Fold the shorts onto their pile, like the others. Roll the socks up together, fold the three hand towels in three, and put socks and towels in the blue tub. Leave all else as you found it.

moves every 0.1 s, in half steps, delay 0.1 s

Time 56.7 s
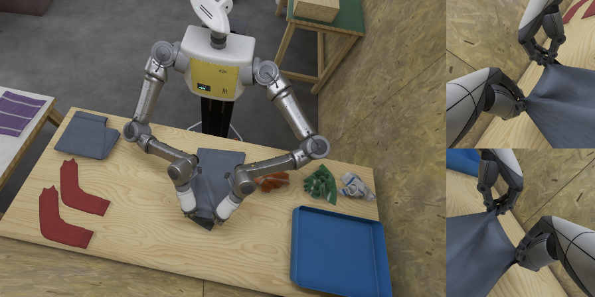C565 R487751285498599487534489407000t519554630i520567636m506557637r489553631e417729372 L520750279498599487565512575000t519447632i523430635m505435635r489438631e618696344

R493518494t503529481 L492518497502498499500t505464476
R486532489504502498500t503529481e498500501 L487530495504498498500t505464476
R481542487506502499500t503529481 L483538492504500500500t505464476
R478548486506500499500t503530481 L480544490504500500500t505464476
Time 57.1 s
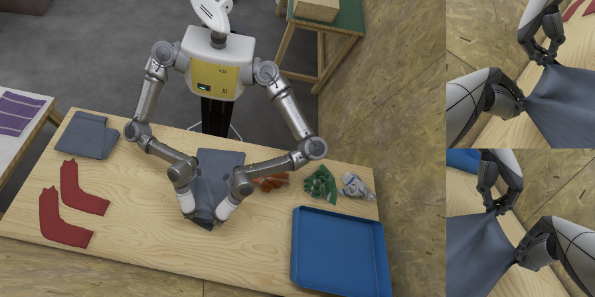C565 R486755284498599489533490406000t519554630i520567636m506557637r489553631e417730373 L519754278498599488565510576000t519447632i523430635m505435635r489438631e615699343

R481548487504500498500t503530481 L480546490506500499500t505464476
R479546488504500498500t503529481 L479546492506500499500t505464476
R477546489505500497500t503529481 L480546494506500499500t505464476
R477546489506500499500t503529481 L478546495505500497500t505464476
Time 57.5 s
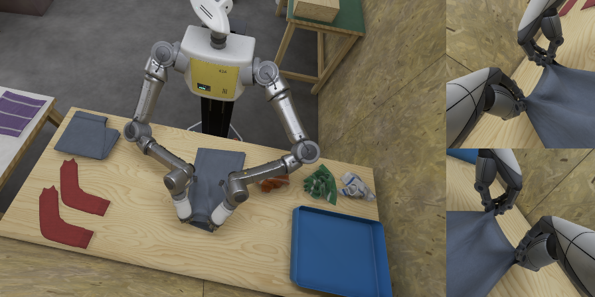C565 R481767280499600494533494406000t519554630i520567636m506557637r489553631e417732374 L514766276498600494565506576000t519447632i523430635m505435635r489438631e608705341

R476546491504500500500t503530481 L475546494504500498500t505464476
R474546492504500498500t503530481 L473546495504500500500t505464476e457520489
R472544493504500498500t503529481 L474546497504500500500t505464476
R478534495504500500500t503529481 L478536499504498498500t505464476
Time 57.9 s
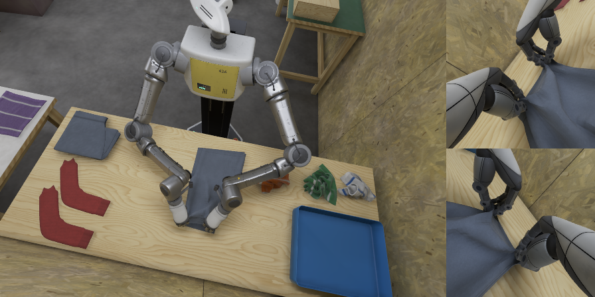C565 R477776278499600497534498406000t519554630i520567636m506557637r489553631e417733375 L510775274499600497565503576000t519447632i523430635m505435635r489438631e602708340

R484524499t503529481 L481526502t505464476
R491512500t503529481 L490512502502500499500t505464476
Rt503529481 Lt505464476
Rt503529481 Lt505464476
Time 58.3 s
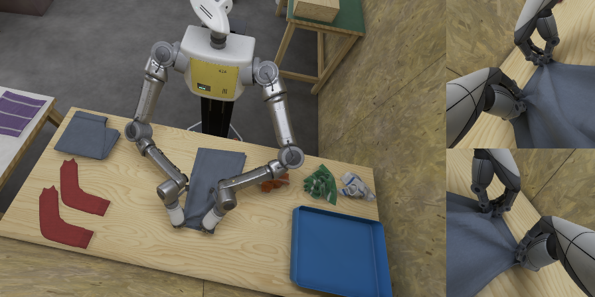C565 R473782277499600499534500406000t519554630i520567636m506557637r489553631e417733376 L506781274500600500564500576000t519447632i523430635m505435635r489438631e597712339

Rt503529481 Lt505464476
Rt503529481 Lt505464476
Rt503529481 Lt505464476
Rt503529481 L498498501t503471482i499520492m501510495r500497501
Rt503529481 L496498497500498500500t498499497i501503498m501495499r500487501
Rt503529481 L497496493498494501500t494531502i501486500m501480500r500478501
